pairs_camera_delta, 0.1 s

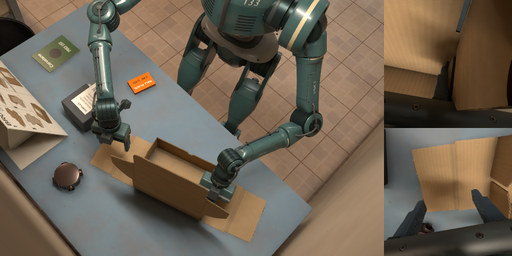R -257 52 1376, -6 50 86, 95 29 -10, 80. L 49 263 1375, -32 79 53, 89 44 -12, 2. Base. Camera 1359, 9 -44 -89

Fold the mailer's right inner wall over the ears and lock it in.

R: position x=-29 y=+5 z=+46 rotation rx=+3.2 ry=+1.3 rz=-0.9 | L: position x=-2 y=+8 z=+13 rotation rx=-0.6 ry=-0.9 rz=-0.3 grip=-2 | base forward=+0 left=+0 turn_left=+0.0
